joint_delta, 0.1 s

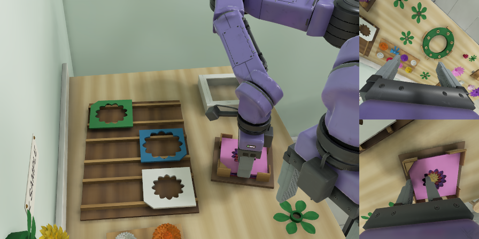R joints 95 63 75 131 -66 -97 -42, 376 -195 31, 0 0 -100, -65 -76 0, 34. L joints 144 6 36 64 10 -106 62, 561 107 314, 0 0 -100, 0 100 0, 94. Torso joints 675. Base. Camera 890 269 747, -43 -62 -66, -84 55 4

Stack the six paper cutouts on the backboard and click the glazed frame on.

R497499498499494503499498 B500500500
